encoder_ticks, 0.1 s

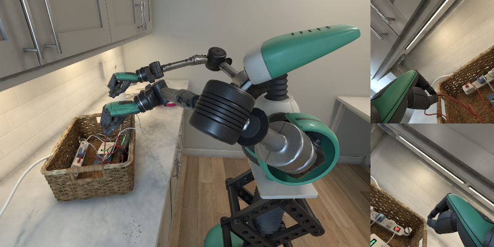R joints 134 49 -123 96 51 -25 67, 679 -166 1180, 57 17 -80, 77 23 60, 0, tips 14 41 124, 17 52 126, 7 44 69, -10 41 61, -22 40 55. L joints 136 27 -117 105 55 -81 99, 597 102 1153, 44 19 -87, -83 -28 -48, 0, tips 16 -40 125, 17 -51 125, 6 -45 63, -10 -43 56, -22 -42 51. Torso joints 258. Base. Camera 306 673 1494, 5 -88 -47, -100 -6 1
3569,2606,650,3146,2623,1766,2811,0,14,41,124,17,52,126,7,44,69,-10,41,61,-22,40,55,3592,2357,712,3246,2673,1128,3178,0,16,-40,125,17,-51,125,6,-45,63,-10,-43,56,-22,-42,51,258,0,0,2048

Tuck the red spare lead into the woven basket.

3563,2608,653,3146,2615,1765,2817,0,15,47,123,17,47,125,7,44,69,-10,41,61,-21,41,55,3589,2356,711,3245,2667,1130,3181,0,16,-55,120,19,-38,121,6,-45,63,-10,-44,55,-21,-41,51,258,0,0,2048
